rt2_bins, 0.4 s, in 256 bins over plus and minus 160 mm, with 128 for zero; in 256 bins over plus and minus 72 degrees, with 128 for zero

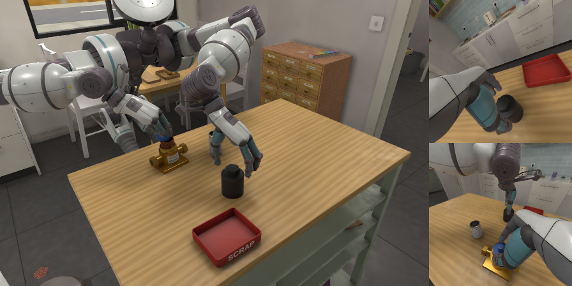R 579 -246 982, -6 50 -87, 99 11 0, 20, tips 21 28 153, 23 83 155, 9 54 92. L 847 -192 949, 0 0 -100, -96 -27 1, 82, tips 22 -7 153, 30 -112 155, 5 -108 155. Camera 1337 -715 1463, -63 58 -52, 69 72 -3

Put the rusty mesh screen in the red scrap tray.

0 128 128 128 128 128 128 237 128 133 128 129 122 128 128 128 128 128 128 147 128 128 128 62 128 128 128 128 128 128 128 127 128
